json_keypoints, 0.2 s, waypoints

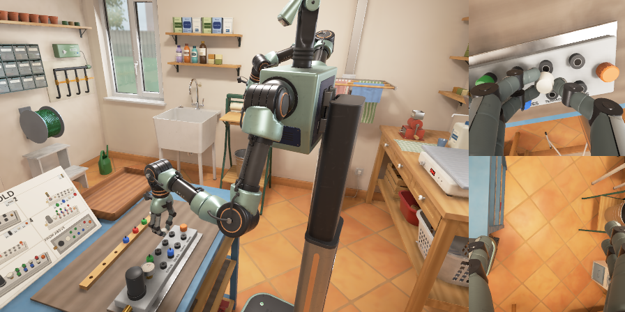R 433 -369 444, 41 -15 -90, 32 -90 29, 126, tips 0 -75 146, 12 74 147, -12 74 147. L 395 326 112, 0 0 -100, -6 -100 0, 13, tips 0 15 145, 12 -16 147, -12 -15 147. Base. Camera -192 910 745, 43 -81 -39, -88 -48 3
{"right": {"points": [384.4, -351.2, 551.7, 409.7, -303.3, 422.1, 456.9, -434.7, 465.1], "thumb": [0.0, -74.9, 145.6], "index": [11.5, 73.6, 146.7], "middle": [-11.5, 73.6, 146.7]}, "left": {"points": [395.2, 325.9, 231.6, 393.9, 309.0, 111.6, 396.0, 342.2, 111.5], "thumb": [0.0, 15.1, 145.1], "index": [11.5, -15.6, 146.7], "middle": [-11.5, -15.2, 146.6]}, "base": [0.0, 0.0, 0.000]}

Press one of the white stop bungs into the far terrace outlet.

{"right": {"points": [384.2, -351.2, 551.8, 409.5, -303.3, 422.2, 456.7, -434.7, 465.2]}, "left": {"points": [395.1, 326.0, 230.9, 394.3, 315.7, 110.9, 395.6, 335.6, 110.9], "thumb": [0.0, 5.2, 140.9], "index": [11.5, -6.5, 143.7], "middle": [-11.5, -6.4, 143.7]}, "base": [0.0, -0.1, 0.000]}
